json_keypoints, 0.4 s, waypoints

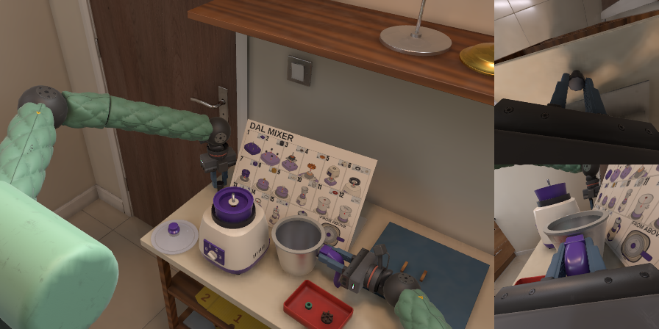R 768 -59 102, -1 100 -5, 100 2 1, 29. L 869 414 37, 0 0 -100, 89 -45 0, 25. Base. Camera -12 -413 1039, 62 50 -61, 63 -78 0
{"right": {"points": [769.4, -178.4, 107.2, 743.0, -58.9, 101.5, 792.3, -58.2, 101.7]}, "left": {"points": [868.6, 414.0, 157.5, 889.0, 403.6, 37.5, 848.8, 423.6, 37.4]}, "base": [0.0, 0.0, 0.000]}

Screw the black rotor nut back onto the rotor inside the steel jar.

{"right": {"points": [770.0, -178.2, 112.7, 757.9, -58.5, 107.8, 778.3, -58.1, 107.8]}, "left": {"points": [868.7, 413.9, 157.4, 878.3, 408.8, 37.4, 859.5, 418.2, 37.3]}}
